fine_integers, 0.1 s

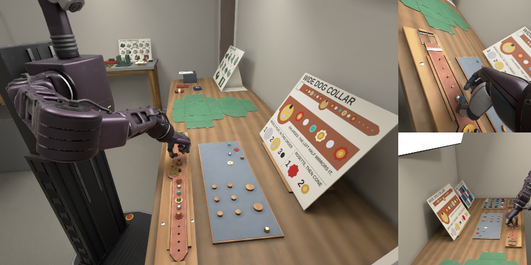R 391 17 916, 0 0 -100, 63 77 0, 8, tips 14 25 90, 15 53 91, 6 37 55, -8 35 48, -19 35 44. Camera 642 -545 1339, -26 84 -48, 96 28 -4
39065,1691,91584,-10569,-29583,-5,804,1358,2468,9032,1484,5343,9129,562,3722,5515,-838,3540,4849,-1855,3505,4423

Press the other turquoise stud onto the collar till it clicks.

40945,3600,92264,-11209,-29336,-18,827,1362,2509,9066,1465,5403,9126,562,3722,6015,-838,3440,5349,-1755,3205,4723
